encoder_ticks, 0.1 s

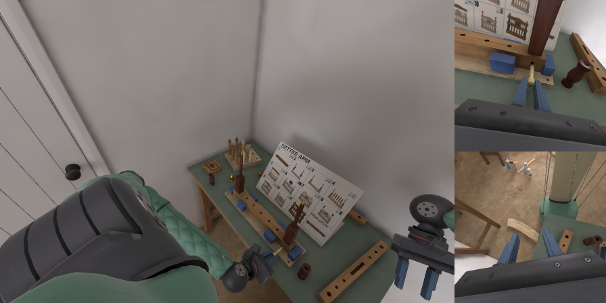R joints 87 34 -108 105 113 -100 47, 590 -131 248, -62 -26 -74, -39 92 0, 46. L joints 13 57 -77 127 -45 -63 -84, 479 199 36, 89 -13 -43, -14 -99 1, 14. Torso joints 822. Base. Camera 120 66 834, 53 59 -61, 74 -67 0
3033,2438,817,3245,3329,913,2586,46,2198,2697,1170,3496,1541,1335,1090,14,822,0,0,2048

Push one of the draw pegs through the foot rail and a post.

3033,2438,817,3245,3329,913,2586,46,2201,2696,1172,3493,1546,1337,1089,0,822,0,0,2048
